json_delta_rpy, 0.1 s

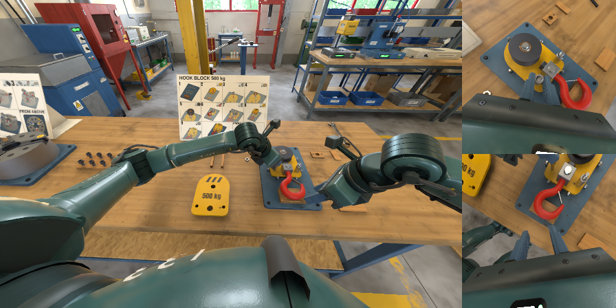R 384 -139 980, 23 29 -93, 82 -57 2, 40. L 529 -40 941, 46 -48 -75, -73 -68 -1, 17. Base. Head 14 43. Camera 109 21 1338, 71 18 -68, 25 -97 0

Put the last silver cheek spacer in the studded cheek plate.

{"left": {"position": {"x": 0.1, "y": 0.0, "z": -2.1}, "grip": 0.12}}
